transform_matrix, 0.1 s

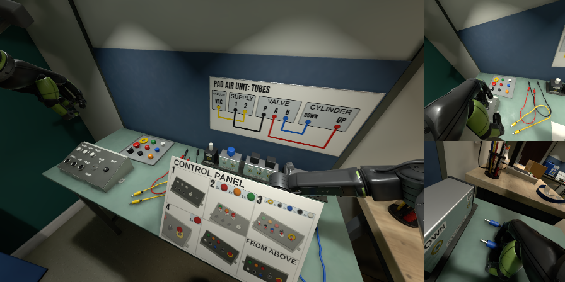R 404 -349 -4, 24 -15 -96, -51 -86 0, 14, tips 17 27 106, 17 67 108, 6 44 74, -10 40 66, -21 39 60. L 443 339 413, 9 -28 -95, -94 -34 1, 21, tips 17 -22 106, 17 -72 107, 6 -44 74, -10 -40 66, -21 -39 59. Base. Head 0 37. Camera 109 1 576, 80 0 -60, 1 -100 0
right matrix: 0.824 -0.512 0.244 0.404 -0.489 -0.859 -0.150 -0.349 0.287 0.004 -0.958 -0.004; gripper: 0.014; thumb: 0.017 0.027 0.106; index: 0.017 0.067 0.108; middle: 0.006 0.044 0.074; ring: -0.010 0.040 0.066; little: -0.021 0.039 0.060
left matrix: 0.330 -0.939 0.095 0.443 -0.896 -0.343 -0.283 0.339 0.298 0.009 -0.954 0.413; gripper: 0.021; thumb: 0.017 -0.022 0.106; index: 0.017 -0.072 0.107; middle: 0.006 -0.044 0.074; ring: -0.010 -0.040 0.066; little: -0.021 -0.039 0.059
base: 0.000 0.000 0.000
head: 0.006 0.645

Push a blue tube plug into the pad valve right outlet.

right matrix: 0.828 -0.504 0.245 0.404 -0.482 -0.864 -0.149 -0.348 0.286 0.005 -0.958 -0.004; gripper: 0.009; thumb: 0.017 0.032 0.106; index: 0.017 0.062 0.108; little: -0.020 0.039 0.060
left matrix: 0.330 -0.939 0.094 0.442 -0.896 -0.344 -0.282 0.339 0.298 0.009 -0.955 0.413; index: 0.017 -0.072 0.108; middle: 0.007 -0.044 0.075; little: -0.021 -0.040 0.059
